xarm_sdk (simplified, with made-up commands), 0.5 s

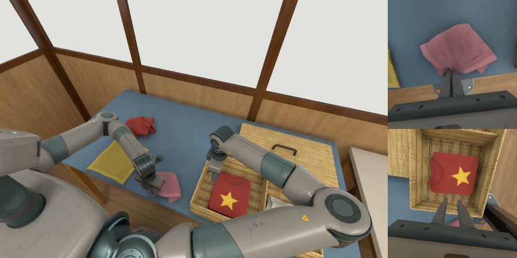R 464 -312 947, 0 0 -100, -100 0 0, 30. L 342 -45 797, 0 0 -100, 0 -100 0, 4. Base. Camera 63 -366 1658, 64 26 -72, 38 -93 1
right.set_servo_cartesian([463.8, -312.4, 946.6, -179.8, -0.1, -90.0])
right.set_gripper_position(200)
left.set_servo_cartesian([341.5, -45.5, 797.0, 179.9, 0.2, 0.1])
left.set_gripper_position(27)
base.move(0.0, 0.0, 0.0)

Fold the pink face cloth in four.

right.set_servo_cartesian([464.0, -312.8, 946.6, -179.8, -0.1, -90.0])
left.set_servo_cartesian([362.5, -52.3, 857.1, 179.9, 0.3, 0.1])
left.set_gripper_position(0)
base.move(0.1, 0.1, 0.0)
